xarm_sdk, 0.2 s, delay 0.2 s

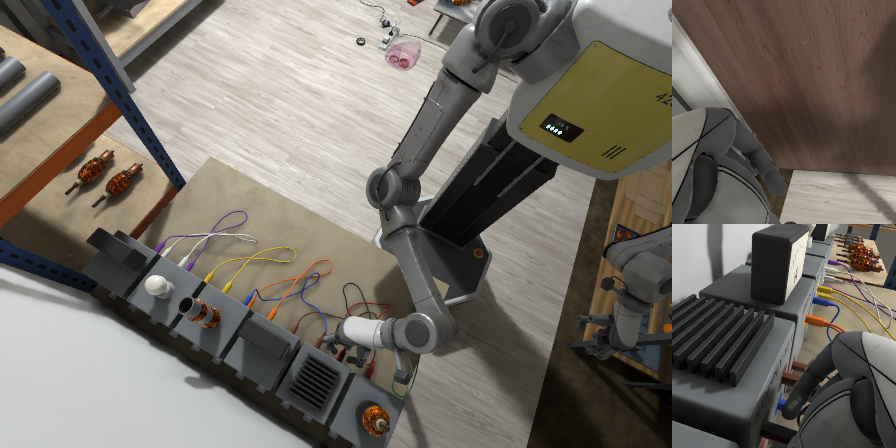R 676 -198 878, 45 0 -89, -2 -100 -1, 12, tips 17 31 122, 18 71 123, 7 47 72, -11 45 64. L 328 331 848, 12 -17 -98, -82 -57 0, 13, tips 16 -30 122, 18 -71 124, 7 -47 80, -11 -43 71. Base. Camera 739 -255 1720, -38 -13 -92, -48 87 8
right.set_servo_cartesian([676.5, -197.5, 877.8, -179.6, -26.8, -1.2])
right.set_gripper_position(97)
right.move_thumb(16.5, 31.1, 121.9)
right.move_index(17.9, 70.9, 123.3)
right.move_middle(6.8, 47.3, 72.2)
right.move_ring(-11.1, 45.4, 64.0)
left.set_servo_cartesian([327.9, 331.0, 847.8, 179.7, -12.0, -54.8])
left.set_gripper_position(106)
left.move_thumb(16.3, -29.9, 122.1)
left.move_index(17.7, -71.5, 123.7)
left.move_middle(7.0, -46.6, 80.0)
left.move_ring(-10.9, -43.3, 71.3)
base.move(0.0, 0.0, 0.0)

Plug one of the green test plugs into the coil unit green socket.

right.set_servo_cartesian([642.8, -196.5, 920.7, -178.8, -26.4, 0.9])
right.set_gripper_position(104)
right.move_thumb(16.5, 29.9, 121.9)
right.move_index(17.8, 71.8, 123.3)
right.move_middle(6.8, 47.0, 79.5)
right.move_ring(-11.1, 43.8, 70.6)
left.set_servo_cartesian([327.9, 330.9, 847.8, 179.8, -12.0, -54.9])
left.set_gripper_position(110)
left.move_thumb(16.5, -29.9, 122.1)
left.move_index(17.2, -71.9, 123.6)
left.move_middle(7.0, -46.8, 79.9)
left.move_ring(-10.9, -43.2, 71.2)
base.move(0.0, -0.1, 0.0)
